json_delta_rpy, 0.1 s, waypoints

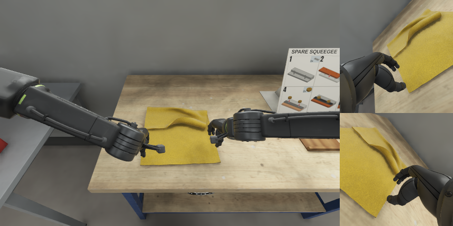R 457 -164 952, -3 0 -100, 99 16 -3, 41, tips 13 13 104, 20 67 105, 5 66 105, -8 34 56, -18 33 50. L 420 88 952, -3 0 -100, -100 -3 3, 41, tips 12 -13 104, 20 -66 105, 5 -66 105, -8 -34 55, -18 -33 50. Base. Head 0 46. Camera 135 -1 1420, 70 0 -72, 0 -100 0

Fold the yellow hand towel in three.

{"right": {"position": {"x": -30.1, "y": -15.4, "z": -8.2}, "rotation": {"roll": 0.3, "pitch": -2.9, "yaw": 4.8}, "grip": 0.52, "thumb": {"thumb_x": 0.1, "thumb_y": -0.7, "thumb_z": 0.0}, "index": {"index_x": 0.0, "index_y": 0.6, "index_z": 0.0}, "middle": {"middle_x": 0.0, "middle_y": 0.4, "middle_z": 0.0}, "ring": {"ring_x": -0.1, "ring_y": 0.2, "ring_z": -0.7}, "little": {"little_x": 0.5, "little_y": -0.6, "little_z": 0.1}}, "left": {"position": {"x": -2.2, "y": 6.4, "z": -8.2}, "rotation": {"roll": 0.4, "pitch": -3.1, "yaw": -11.6}, "grip": 0.52, "thumb": {"thumb_x": 0.1, "thumb_y": 0.8, "thumb_z": 0.0}, "index": {"index_x": 0.0, "index_y": -0.5, "index_z": 0.0}, "middle": {"middle_x": 0.0, "middle_y": -0.4, "middle_z": 0.0}, "ring": {"ring_x": 0.0, "ring_y": 0.0, "ring_z": -0.2}, "little": {"little_x": 0.3, "little_y": 0.0, "little_z": -0.6}}, "base": {"forward": 0.3, "left": 0.0, "turn_left": 0.0}, "head": {"pan": -0.8, "tilt": -0.1}}
